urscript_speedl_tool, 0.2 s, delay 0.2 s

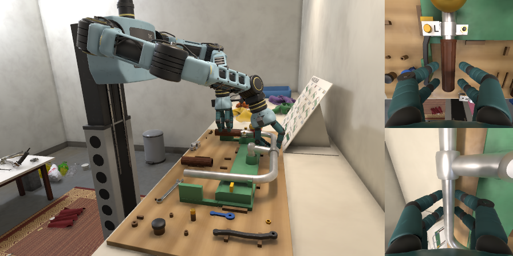R 267 295 791, 35 93 -12, -88 37 29, 15, tips 19 -15 130, 19 16 131, -19 16 131, -19 -15 130. L 126 273 978, 7 100 -2, -32 0 -95, 35, tips 19 26 131, 19 -26 131, -19 -26 131, -19 25 131. Base. Camera 364, -2 26 96, 100 6 0

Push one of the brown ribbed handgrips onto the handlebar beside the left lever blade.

speedl(in_tool([0.000, 0.000, 0.000, 0.00, 0.00, 0.00]), a=5) # right
rq_move(255) # right
set_thumb([0.000, 0.000, 0.000]) # right
set_index([0.000, 0.000, 0.000]) # right
set_middle([0.000, 0.000, 0.000]) # right
set_ring([0.000, 0.000, 0.000]) # right
speedl(in_tool([0.000, 0.000, 0.000, 0.00, 0.00, 0.00]), a=5) # left
rq_move(174) # left
set_thumb([0.000, 0.000, 0.000]) # left
set_index([0.000, 0.000, 0.000]) # left
set_middle([0.000, 0.000, 0.000]) # left
set_ring([0.000, 0.000, 0.000]) # left
set_base([0.000, 0.000, 0.00])
